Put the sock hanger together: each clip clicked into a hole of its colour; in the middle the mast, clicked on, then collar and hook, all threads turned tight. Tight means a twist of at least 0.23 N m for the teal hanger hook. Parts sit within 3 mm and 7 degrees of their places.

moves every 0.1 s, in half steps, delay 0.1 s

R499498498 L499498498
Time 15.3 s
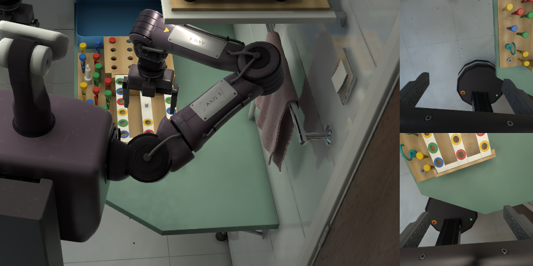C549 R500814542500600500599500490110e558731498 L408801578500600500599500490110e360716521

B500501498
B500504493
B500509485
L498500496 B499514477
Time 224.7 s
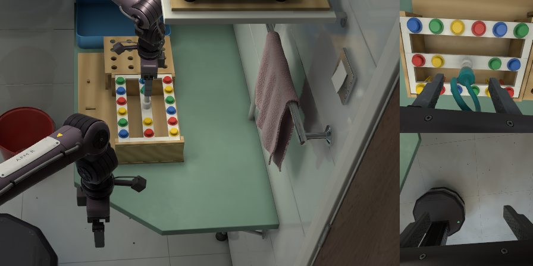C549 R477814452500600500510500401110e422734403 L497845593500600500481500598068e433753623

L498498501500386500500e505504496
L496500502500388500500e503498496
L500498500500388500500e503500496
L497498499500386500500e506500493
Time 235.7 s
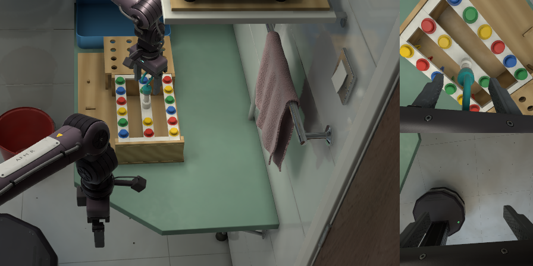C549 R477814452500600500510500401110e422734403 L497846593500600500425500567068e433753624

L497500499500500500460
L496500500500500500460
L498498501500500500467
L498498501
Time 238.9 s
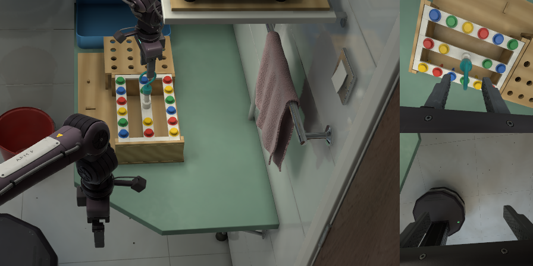C549 R477814452500600500510500401110e422733403 L496827592500600500464500593047e430739623

L422480470e465484525
L414490468e465482523
L417490469e468480517
L433494474e477492513
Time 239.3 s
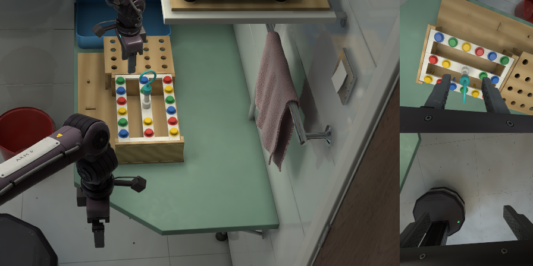C549 R477814452500600500510500401110e422733403 L481820586500600500463500593047e421732628

L454496482e488500508
L478498491
hold
L498500501
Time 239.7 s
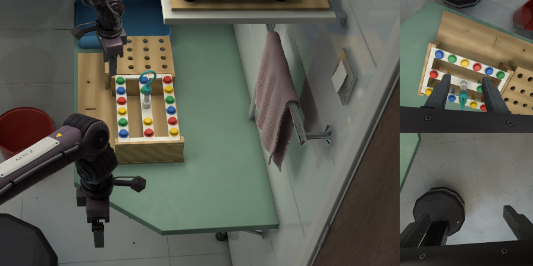C549 R477814452500600500510500401110e422733403 L470819582500600500463500593047e417731630

hold
hold
hold
hold
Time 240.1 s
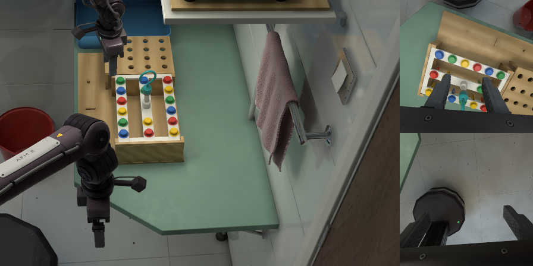C549 R477814452500600500510500401110e422734403 L470819582500600500463500593047e417731631

hold
hold
hold
hold
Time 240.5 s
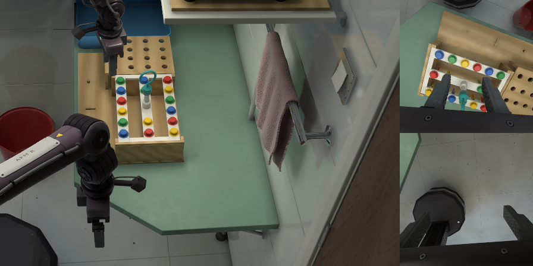C549 R477814452500600500510500401110e422734403 L470819582500600500463500593047e417731631

hold
hold
hold
hold
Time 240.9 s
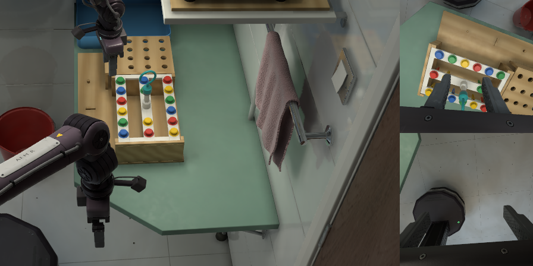C549 R477814452500600500510500401110e422734403 L470819582500600500463500593047e417731630

done
